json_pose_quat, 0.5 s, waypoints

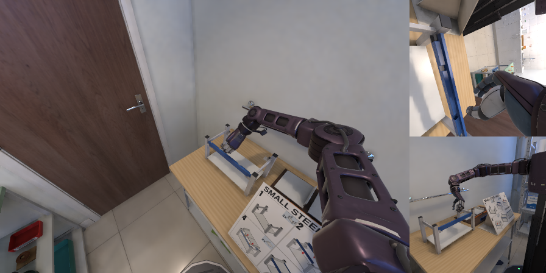R 561 -216 235, 48 23 -85, -71 66 -23, 29, tips 13 19 105, 18 60 105, 4 60 105, -11 60 102, -23 61 92. Base. Camera 134 -18 721, 73 -13 -67, -18 -98 0
{"arm": {"position": [0.561, -0.216, 0.235], "rotation": [0.278, -0.410, 0.869, 0.001], "gripper": 0.029, "thumb": [0.013, 0.019, 0.105], "index": [0.018, 0.060, 0.105], "middle": [0.004, 0.060, 0.105], "ring": [-0.011, 0.060, 0.102], "little": [-0.023, 0.061, 0.092]}, "base": [0.000, 0.000, 0.000]}

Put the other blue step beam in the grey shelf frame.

{"arm": {"position": [0.561, -0.216, 0.240], "rotation": [0.277, -0.410, 0.869, 0.002], "thumb": [0.013, 0.018, 0.105], "index": [0.017, 0.061, 0.105]}}
